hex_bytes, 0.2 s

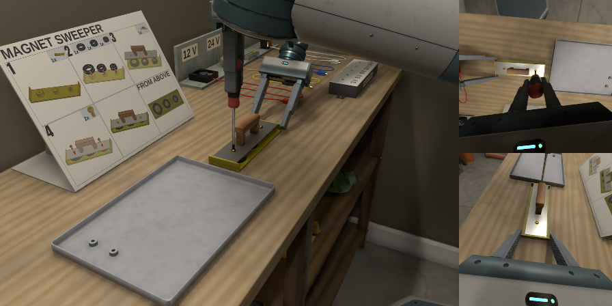R 96 451 1003, -35 71 -61, -87 0 49, 75. L 8 294 841, 0 100 0, -29 0 -96, 32. Camera 473, 0 48 88, 100 0 0

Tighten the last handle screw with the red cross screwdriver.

8008008008008008007D98037F97D77E77F93A7FEC
